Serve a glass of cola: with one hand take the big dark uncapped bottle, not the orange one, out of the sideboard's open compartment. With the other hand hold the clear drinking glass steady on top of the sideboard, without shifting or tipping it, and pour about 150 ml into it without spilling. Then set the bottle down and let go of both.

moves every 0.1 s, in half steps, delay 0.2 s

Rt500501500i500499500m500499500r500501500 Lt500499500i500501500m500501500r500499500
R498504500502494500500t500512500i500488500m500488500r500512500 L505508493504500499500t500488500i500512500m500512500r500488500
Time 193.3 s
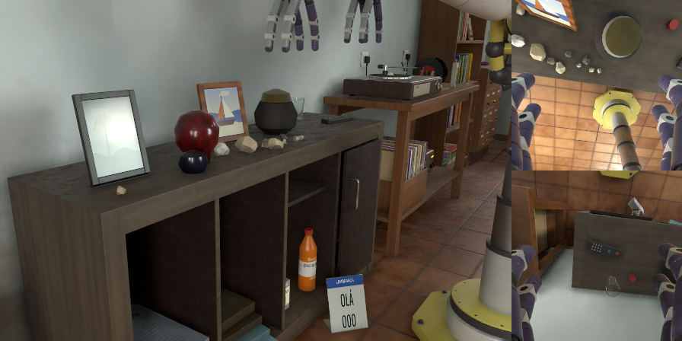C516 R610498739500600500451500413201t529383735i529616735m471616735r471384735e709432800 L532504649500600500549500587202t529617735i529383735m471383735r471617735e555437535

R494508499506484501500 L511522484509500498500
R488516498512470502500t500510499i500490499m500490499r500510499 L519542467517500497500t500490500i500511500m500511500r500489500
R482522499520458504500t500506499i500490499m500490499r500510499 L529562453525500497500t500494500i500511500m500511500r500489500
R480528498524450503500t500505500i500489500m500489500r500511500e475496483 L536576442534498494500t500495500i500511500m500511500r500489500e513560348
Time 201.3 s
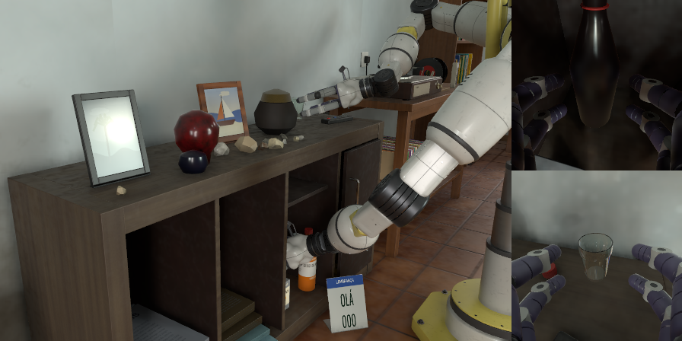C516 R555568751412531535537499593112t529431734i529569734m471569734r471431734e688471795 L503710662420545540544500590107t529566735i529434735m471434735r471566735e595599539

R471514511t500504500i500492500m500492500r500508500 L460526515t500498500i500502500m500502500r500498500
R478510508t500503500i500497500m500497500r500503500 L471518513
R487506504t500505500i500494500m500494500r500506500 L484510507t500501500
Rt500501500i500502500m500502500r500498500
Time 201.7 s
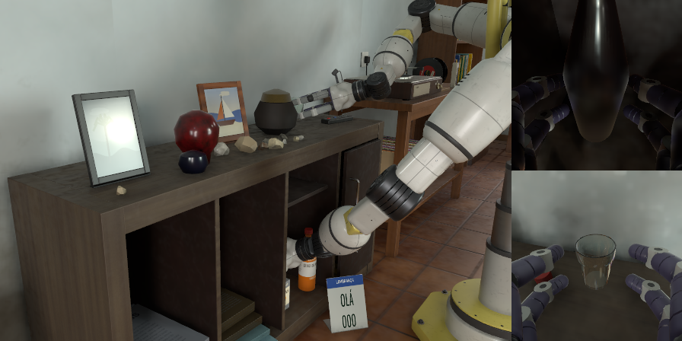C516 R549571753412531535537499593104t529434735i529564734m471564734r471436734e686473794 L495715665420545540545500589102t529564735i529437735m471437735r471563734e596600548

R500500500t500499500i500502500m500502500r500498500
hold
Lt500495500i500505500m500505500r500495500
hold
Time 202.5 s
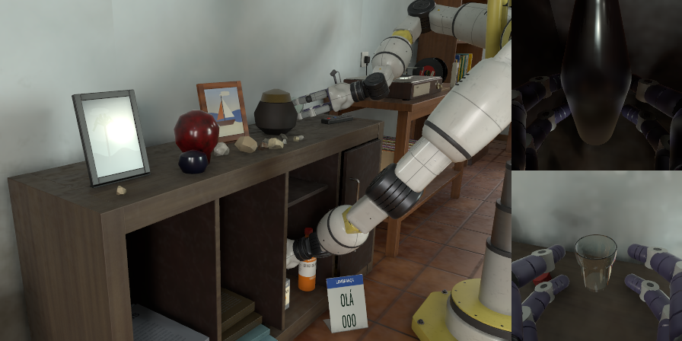C516 R548571754412531535537499593103t529435735i529564734m471564734r471436734e685474794 L494716666420546540544500590092t529559735i529441735m471441735r471559735e596600551

Lt500495500i500505500m500505500r500495500
Lt500495500i500505500m500501500r500495500
Lt500495500i500506500r500500499
Lt500499500i500501500m500501500r500499500
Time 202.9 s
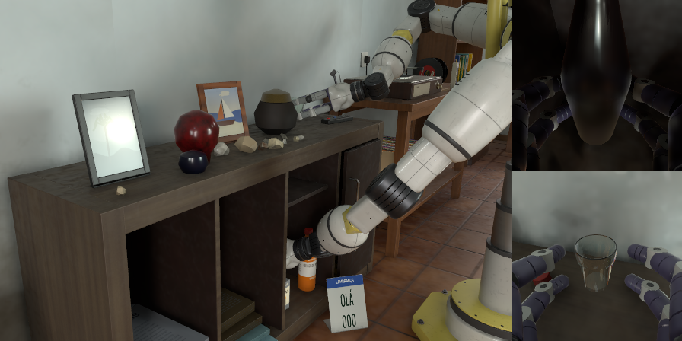C516 R548571753412531535537499593103t529435735i529564734m471564734r471436734e685474794 L494716666420546540544500590080t529552735i529447735m471445735r471554735e596600551

Lt500491498i500514497m500516497r500485497
Lt500481495i500528493m500530493r500470493
Lt500474493i500538489m500540489r500460489
hold
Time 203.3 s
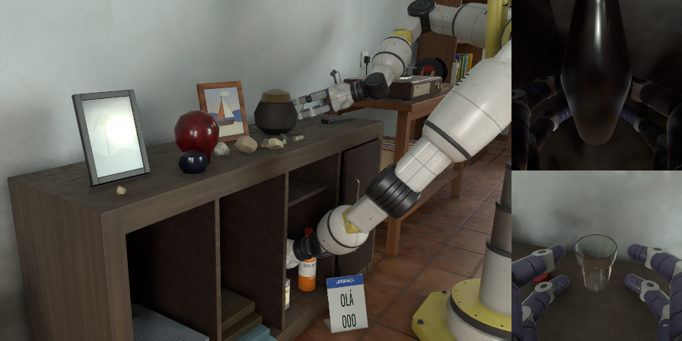C516 R548571754412531535537499593103t529435735i529564734m471564734r471436734e686474794 L494716666420546540544500590074t529550734i529450735m471446735r471553734e596600551

Lr500462490
hold
hold
Rt500512500i500488500m500488500r500512500 L499482504500504500500
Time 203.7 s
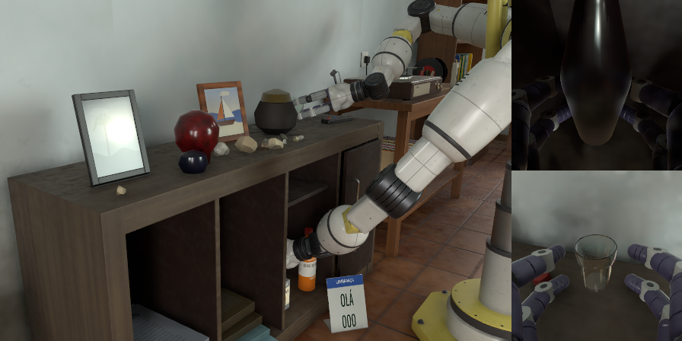C516 R548571754412531535537499593103t529435735i529564734m471564734r471436734e686474794 L494716666420546540544500590072t530548734i529450734m471446734r471552734e596600551

L498460508500508500500
Rt500512500i500488500m500488500r500512500 L504436509502514500500
R502498500t500512500i500488500m500488500r500512500 L522422510502522500500
Rt500512500i500488500m500488500r500512500 L548424503502530500500
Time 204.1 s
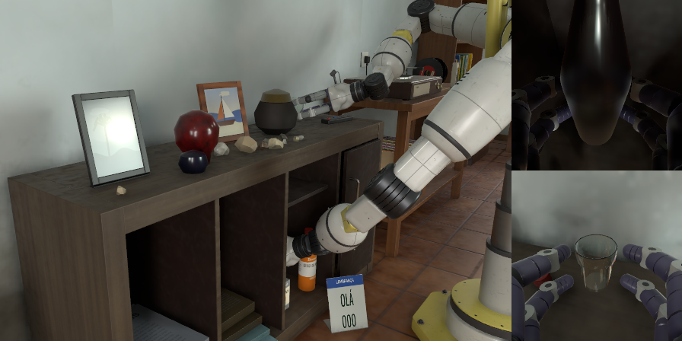C516 R548571753412531535536499593082t529446735i529554734m471554734r471446734e686474794 L494712667422546542547500588072t529548734i529450734m471446734r471552734e594598548

Rt500502499i500497499m500497499r500503499 L567432501502534500500e456448402
Rt500505498i500492498m500492498r500508498 L578446495502534500500e455444416
Rt500509497i500487497m500488497r500512497 L575454492502532502500
Rt500512498i500484497m500484497r500516497 L574464486502528500500
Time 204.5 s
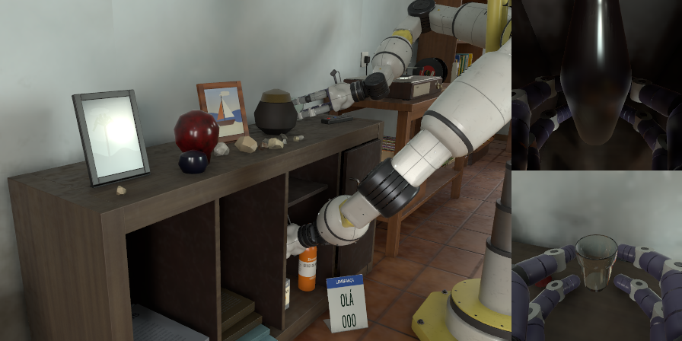C516 R548571753412531535536499593063t529455734i529544734m471544734r471456734e686474794 L506698667432546556564500577072t529548734i529450734m471446734r471552734e585590530

R500500500 L572468483502524500500
Rt500512498i500483497r500507499 L569472483502518500500
Rt500510498i500485497m500496499r500504499 L565478480502516500500
Rt500509498i500487497m500498500r500502500 L564484474502514500500
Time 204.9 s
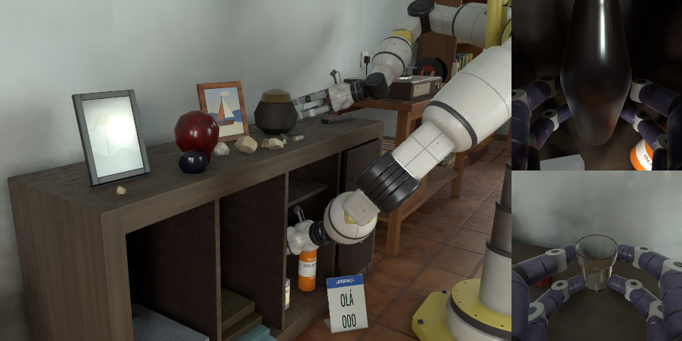C516 R548571753412531535536499593058t529458734i529542734m471533732r471467732e686474794 L522691664442546567576501565072t529548734i529450734m471446734r471552734e581582515

Rt500506499i500490498m500501501r500499501 L563488469502510500500
Rt500505499i500493498m500503501r500497501 L564492465502508500500
Rt500504499i500495499m500504501r500496501 L564496463502506500500
Rt500503499i500496499m500505501r500495501 L564496455
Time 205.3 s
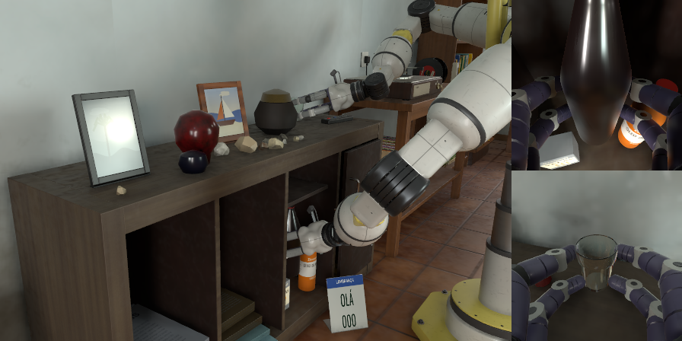C516 R549571754412531535536499593058t529458735i529542734m471534733r471466733e686474794 L537689658448546572581500559072t529548734i529450734m471446734r471552734e582579503

L560494452
Ri500494499m500501500r500499500 L553488445
Rt500506499i500491498m500496499r500504499 L548480440
Rt500509498i500487497m500492498r500508498 L543472435502500500500
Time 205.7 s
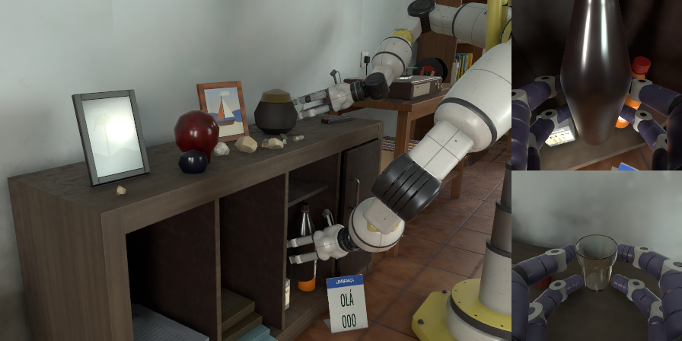C516 R548571754412531535536499593059t529458734i529543734m471538734r471462734e686474794 L548689649448546572581500558072t529548734i529450734m471446734r471552734e585579495

L539464434502498500500
Rt500507498i500489497m500497499r500503499 L538456428500496500500
Rt500506498i500492498m500501500r500499500 L539446424500494500500
Rt500504499i500494499m500503501r500497501 L537442422502494502500
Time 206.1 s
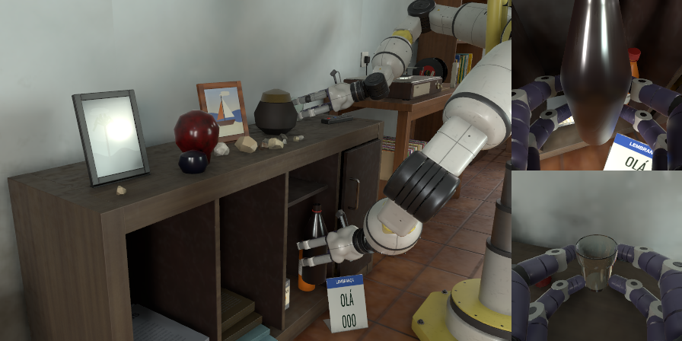C516 R548571754411531535536499593058t529458734i529542734m471533732r471467733e686474794 L557682633447546571580500560072t529548734i529450734m471446734r471552734e589572479

Ri500495499m500504501r500496501 L532444431502494502500
Ri500493498m500502500r500498500 L523454443
Rt500505499i500492498 L518466461502496500500
Rt500506499i500490498m500497499r500503499 L505480483
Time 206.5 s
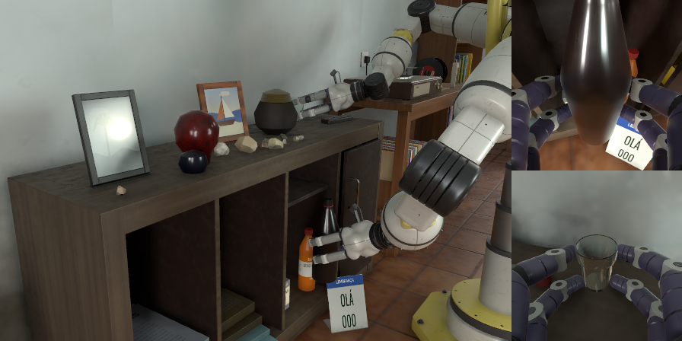C516 R548571754411531535536499593059t529458734i529543734m471536733r471463733e686474794 L564672619444547569578500563072t529548734i529450734m471446734r471552734e592565468

Rt500508498i500488497m500495499r500505499
Rt500509498i500487497m500495499r500505499 L500496500
Rt500508498i500489497
Rt500507498i500490498m500500501r500501500
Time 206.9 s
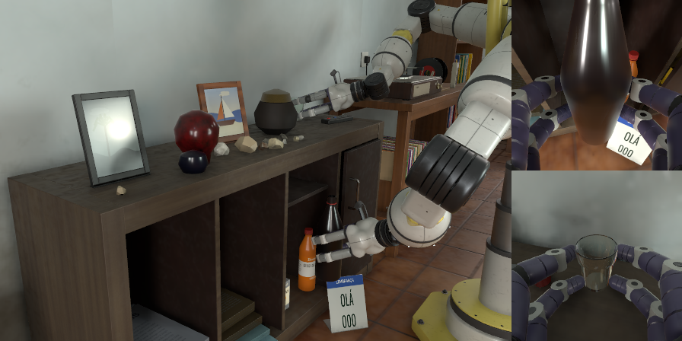C516 R549571754412531535537499593058t529458734i529542734m471534732r471466732e686474794 L565669615443546568577500564072t529548734i529450734m471446734r471552734e593562464

Rt500506499i500492499m500501501r500498501
Rt500504499i500493499m500503501r500497501 L498486498502502500500e493486497
Ri500494499r500497501 L499466496502508498500
Rt500503500i500495499m500504501r500497501 L496438491505514497500
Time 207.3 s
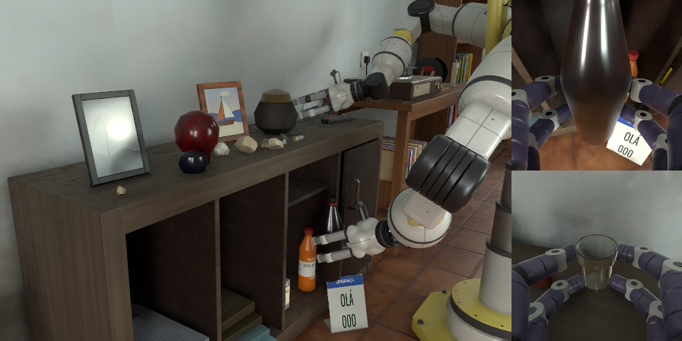C516 R549571754412531535537499593059t529458734i529543734m471534733r471466733e686474794 L565669615443546569577500564072t529548734i529450734m471446734r471552734e593562464

L494412489507520493500
Ri500494499m500501500r500499500 L493396484509524494500
Ri500495499m500501500r500499500 L490386486509528494500
Rt500503499i500496499r500498500 L492386486507526493500
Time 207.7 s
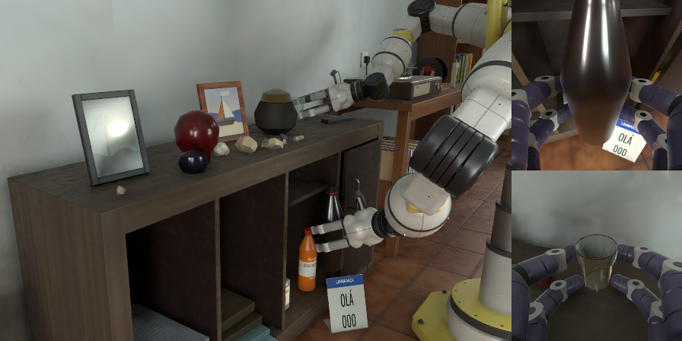C516 R548571754412531535537499593059t529458735i529543735m471538734r471463734e686474794 L565656614452544576583495556072t529548734i529450734m471446734r471552734e592551457

Ri500497499m500502500 L492386488505524495500
Rr500498500 L494384491505524495500
Rt500504499i500494499m500499500r500501500 L495384493505522495500
Rt500506499i500490498m500494499r500505499 L493384495503520496500
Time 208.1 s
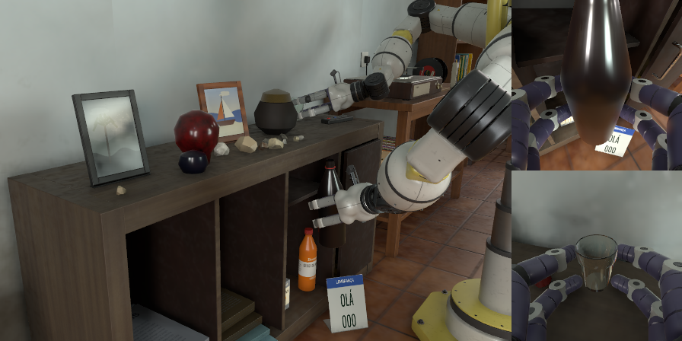C516 R548571754412531535536499593060t529458735i529543734m471539734r471461734e686474794 L564633611468544584591489540072t529548734i529450734m471446734r471552734e595531445

Rt500508498i500488497m500493498r500507498 L492382498502518498500
Rt500507498 L495406503500514498500
Rt500505499i500492498m500501500r500500499 L497444506
Rt500504499i500494499m500503501r500497501 L500472510502504500500
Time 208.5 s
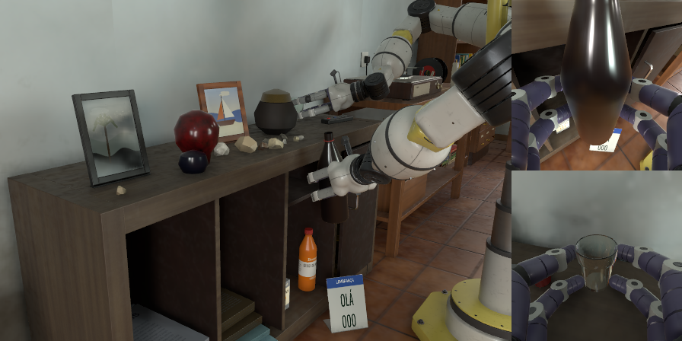C516 R548571754412531535536499593058t529458735i529542734m471534732r471466733e686474794 L564611609481544588595486527072t529548734i529450734m471446734r471552734e600515437

Rt500503499i500495499m500504501r500496501 L502482513
Ri500496499r500496501 L502482509
Ri500495499r500498500 L503482505e495490503
Rt500506499i500491498m500498500r500502500 L502484502500500500500e495488503
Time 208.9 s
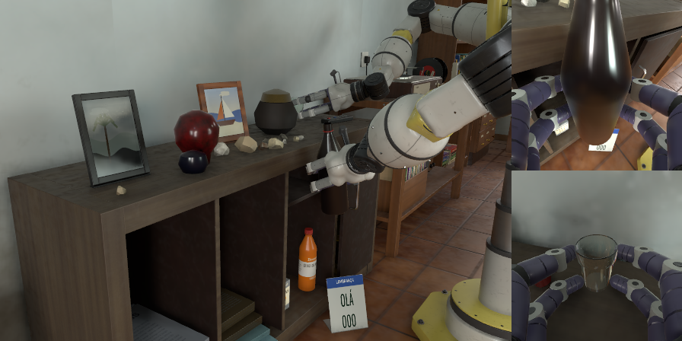C516 R548571754412531535537499593059t529458735i529543734m471537733r471463733e686474794 L563605610484544588596485524072t529548734i529450734m471446734r471552734e601511436

Rt500509498i500487497m500494499r500507499 L497482506500502500500e493488505
Rm500493498r500508498 L500482502e496486501
Rt500508498i500489497m500496499r500504499 L498482500e498486500
Rt500506499i500492498m500501500r500498500 L500482500500502500500e500488500
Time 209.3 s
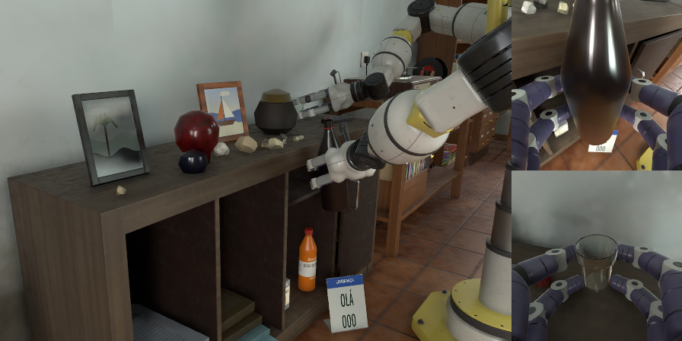C516 R548571754412531535537499593058t529458734i529542734m471534733r471467733e686474794 L563603611485544588596485524072t529548734i529450734m471446734r471552734e601508436

Rt500504499i500494499m500504501r500496501 L500482500e500490500
Rt500503499i500495499m500505501r500495501 L500484500e500492500
Rt500503499i500496499r500496501 L500486500498502498500e500492500
Ri500495499m500501500r500499500 L502484502
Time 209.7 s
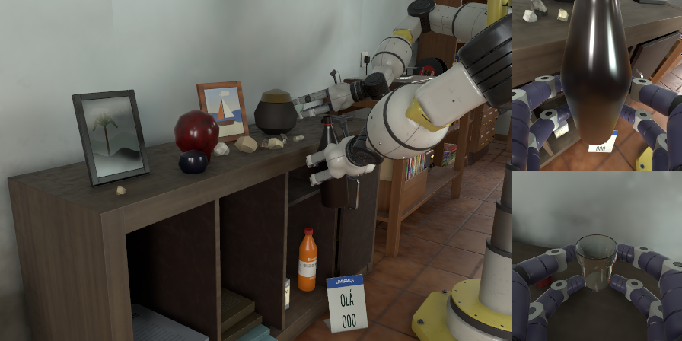C516 R548571754412531535537499593059t529458734i529543734m471537733r471463733e686474794 L563600611485545588596486523072t529548734i529450734m471446734r471552734e601506436

Rt500506499i500491498m500496499r500504499 L500486500
Rt500509498i500487497m500492498r500508498 L500484500500502500500
Ri500486497 L500484500
Rt500507499i500489498m500498500r500502500 L500480502
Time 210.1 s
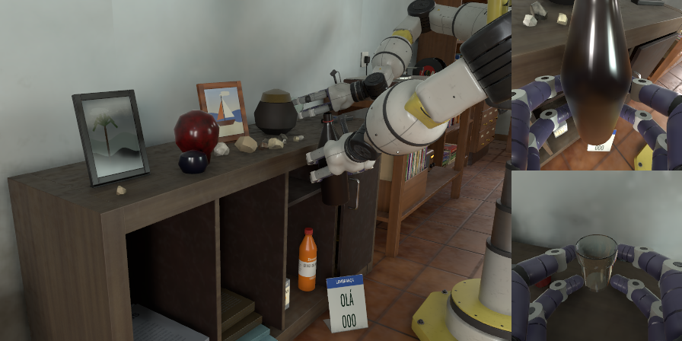C516 R548571754412531535537499593059t529458734i529543734m471536733r471464733e686474794 L563598611487545588596485522072t529548734i529450734m471446734r471552734e601505436

Rt500505499i500492498m500502501r500498501 L497456506498502500500
Rt500504499i500494498m500504501r500496501 L497426507494506501500
Rt500503499i500496499m500505501r500495501 L492404511491506502500
Rt500502499i500497499m500505501r500495501 L487392516491504502500
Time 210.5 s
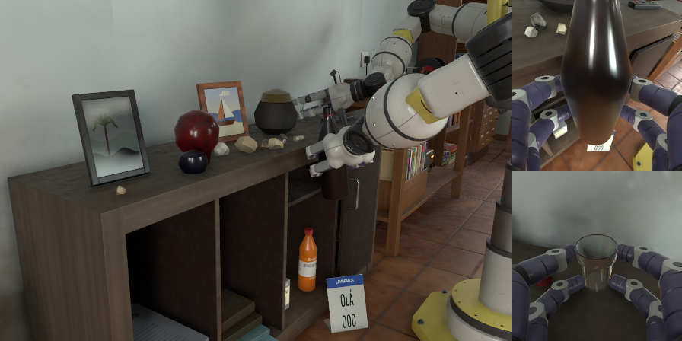C516 R548571754412531535537499593059t529458735i529542734m471535733r471465733e686474794 L563589612489547588597485520072t529548734i529450734m471446734r471552734e604504434

Ri500496499 L485388524491504504500
Rt500505499i500492498m500498499r500502499 L484386530490504508500
Rt500508498i500487497m500492498r500508498 L481390535490502510500
Rt500511497i500484496m500488497r500511497e500500498 L474394540489500512500e453476532
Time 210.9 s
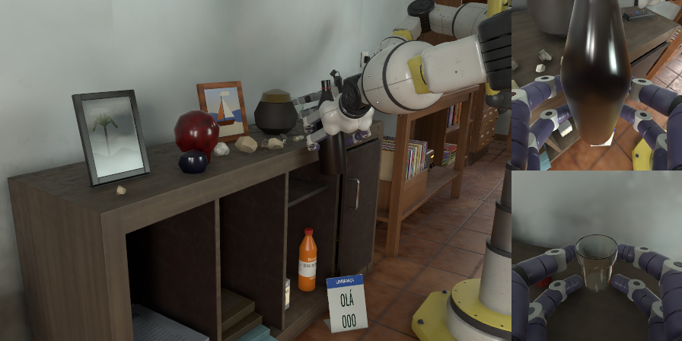C516 R548571754412531535537499593059t529458734i529543734m471539734r471461734e685474794 L561571614490553584598489518072t529548734i529450734m471446734r471552734e604502433

Rm500492498 L469398545489500516500e443468542
Rt500510498i500486497m500496499r500504499 L461392554490500522500e433458554
Rt500508499i500488498m500499500r500501500 L453382564487500526500e422444566
Rt500507499i500490498m500500501r500500501 L455400567486498528500
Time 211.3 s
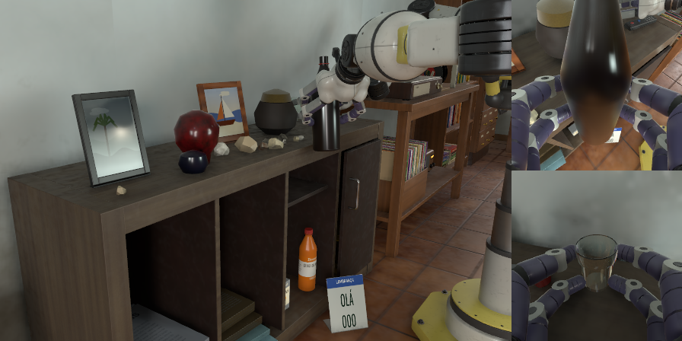C516 R548571753412531535537499593058t529459734i529542734m471533732r471467732e685474794 L554550623484559579598501519072t529548734i529450734m471446734r471552734e593496442

Rt500506499i500492498m500502501r500498501 L453422564486498528500
Rt500505499i500493499m500503501r500497501 L450424570488498528500
Rt500504499i500495499m500504501r500496501 L449426574488498530500
Rt500503500i500496500m500504501r500496501 L449434574488498532500e437442596
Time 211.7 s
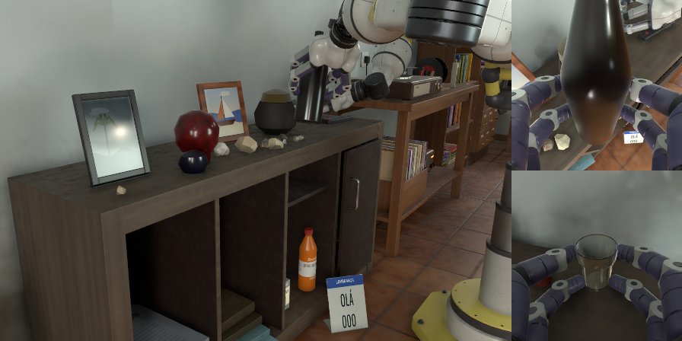C516 R548571754412531535537499593058t529458735i529543734m471535733r471466733e685474794 L544532636472563572596521518072t529548734i529450734m471446734r471552734e577484458

Ri500496499r500496500 L449442574486498532500e442440599
Rt500502499i500497499m500503500r500497500 L453448574486498530500e450440600
Rt500502499 L454454579486498532500e453444607
L454460581486498532500e458448610
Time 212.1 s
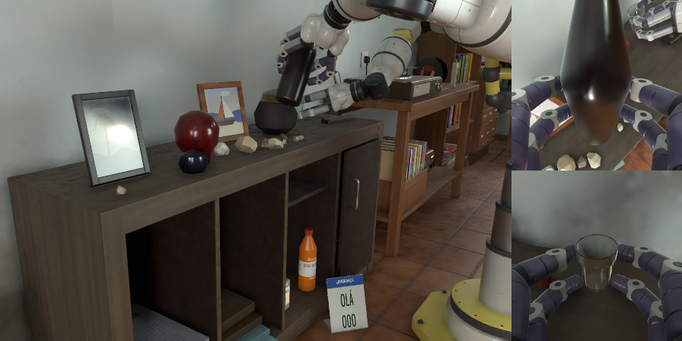C516 R548571754412531535537499593059t529458735i529543735m471538734r471461734e685473794 L535522650461563566590540516072t529548734i529451734m471447734r471552734e568475473

Rt500505499i500493499m500497500r500503500 L456470581484496531500e462452615
Rt500508499i500488498m500493499r500507499 L455480583484496531500e467456620
Rt500509498i500486497m500490498r500509498 L458488592484498531500e470464627
Rt500507498i500489497m500495498r500505498 L459498598484498530500e474468636
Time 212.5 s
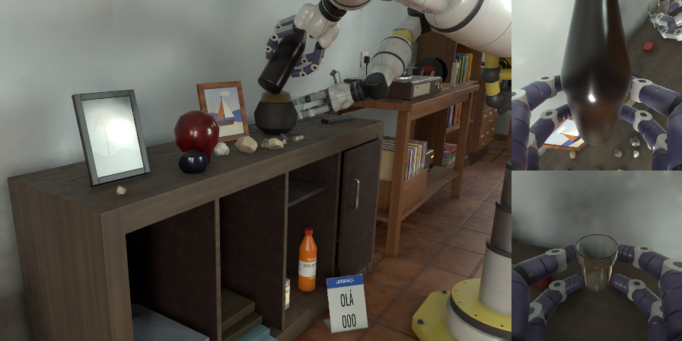C516 R548571754412531535537499593059t529458735i529543735m471538734r471462734e685474794 L525515666447561559580559511072t530548734i529451734m471447734r471552734e560464496

Rt500506498i500492498m500501500r500499500 L462512603484496530500e478474645
Rt500504499i500493498m500504501r500496501 L468522602484496530500e486482648
Rt500504499i500495499m500505501r500495502 L477536597483496527500e492488645
Rt500503499i500496499 L480544594485496524500e502488647
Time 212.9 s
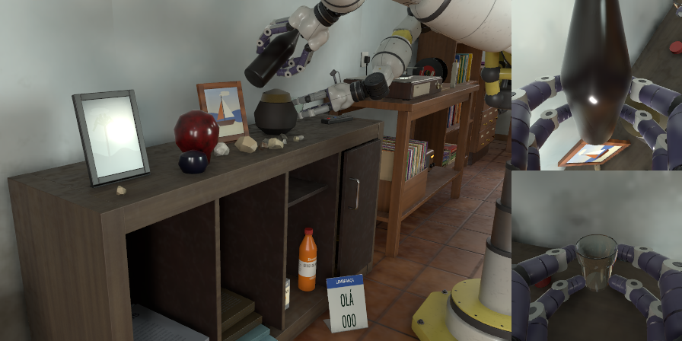C516 R548571754412531535537499593058t530458735i529542735m471534733r471466732e685474794 L516516686435556551567574505072t530548734i529451734m471447734r471552734e555457523

Rr500497501 L488550585486494522500e506494636
Ri500496499 L494550574488494518500e509508624
Rt500505499i500493499m500499500r500501499 L500552561489496516500e508520607
Rt500506499i500491498m500496499r500504499 L502554553489496512500e510520596
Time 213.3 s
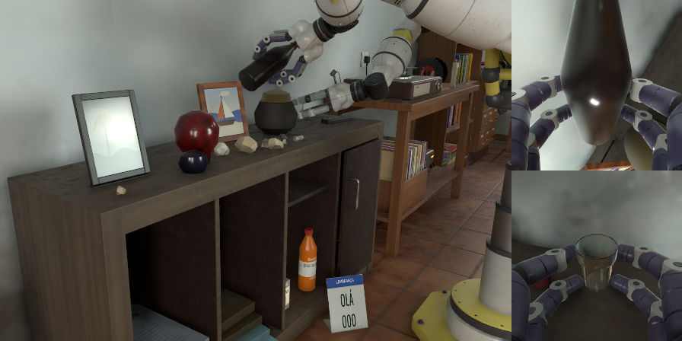C516 R548571754412531535537499593059t530458734i529543735m471538734r471462734e685474794 L512525704425551542555583499072t530548734i529451734m471447734r471552734e555455552

Rt500507499i500490498r500504499 L505550546490496510500
Rt500506499i500491498 L507544540492496509500
Rt500505499i500493498m500500501r500499500 L508544532492496509500
R500502500t500504499i500494499m500502501r500497500 L507542528493496507500
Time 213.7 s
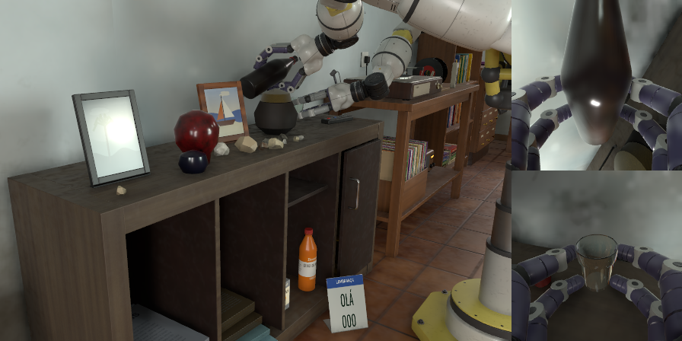C516 R548571754412531535537499593058t529459735i529543735m471535733r471465733e685474794 L512536714420547536549587495072t530548734i529451734m471447734r471552734e558458573

Rt500503499i500495499m500503501 L509538526493496507500
Ri500496499m500503500r500497500 L510534524495498505500
Rt500502500m500503501r500497501 L507524518495498505500
Rt500503499i500495499m500501500r500500501 L503510507
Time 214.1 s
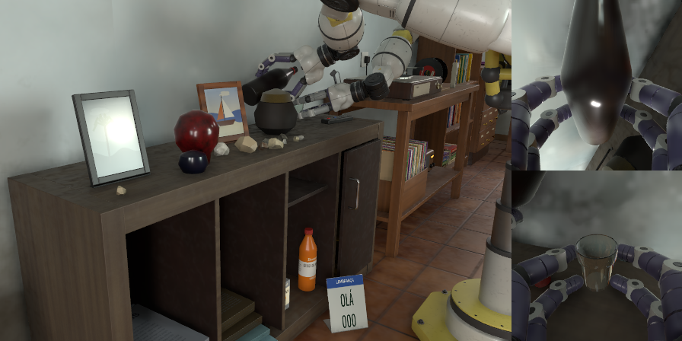C516 R548571754412531535537499593059t530458735i529543735m471537734r471462733e685474794 L514545721416545531545589493072t530548734i529451734m471447734r471552734e561464587

Rt500506499i500491498m500497499r500504500 L502500502
Rm500496499
Ri500492498r500502499
Rt500504499i500494499m500501500r500499500
